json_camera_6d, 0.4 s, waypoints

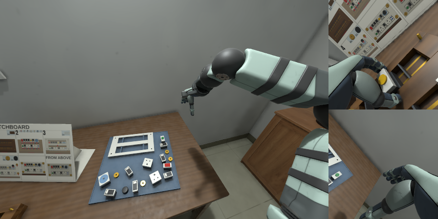R 107 -11 504, 0 81 58, -26 -56 78, 81, tips 13 -10 103, 18 89 104, 3 90 105, -11 90 102. L -713 420 395, 3 80 60, 21 58 -79, 54, tips 13 -6 104, 20 -73 105, 6 -73 105, -8 -33 54. Base. Camera 1413, 0 -81 -59
{"right": {"position": [0.107, -0.011, 0.504], "rotation": [-0.966, 0.150, -0.209, -0.258, -0.565, 0.784], "gripper": 0.081, "thumb": [0.013, -0.010, 0.103], "index": [0.018, 0.089, 0.104], "middle": [0.003, 0.090, 0.105], "ring": [-0.011, 0.090, 0.102]}, "left": {"position": [-0.713, 0.420, 0.395], "rotation": [0.978, -0.149, 0.147, 0.207, 0.580, -0.788], "gripper": 0.054, "thumb": [0.013, -0.006, 0.104], "index": [0.020, -0.073, 0.105], "middle": [0.006, -0.073, 0.105], "ring": [-0.008, -0.033, 0.054]}, "base": [0.000, 0.000, 0.000]}

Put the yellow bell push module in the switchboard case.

{"right": {"position": [0.107, -0.011, 0.504], "rotation": [-0.966, 0.149, -0.210, -0.258, -0.565, 0.784], "gripper": 0.081, "thumb": [0.013, -0.010, 0.103], "index": [0.018, 0.089, 0.104], "middle": [0.003, 0.090, 0.105], "ring": [-0.011, 0.090, 0.102]}, "left": {"position": [-0.713, 0.398, 0.378], "rotation": [0.978, -0.141, 0.153, 0.207, 0.574, -0.792], "gripper": 0.054, "thumb": [0.013, -0.006, 0.104], "index": [0.020, -0.073, 0.105], "middle": [0.006, -0.072, 0.105], "ring": [-0.008, -0.034, 0.055]}, "base": [0.000, 0.000, 0.000]}
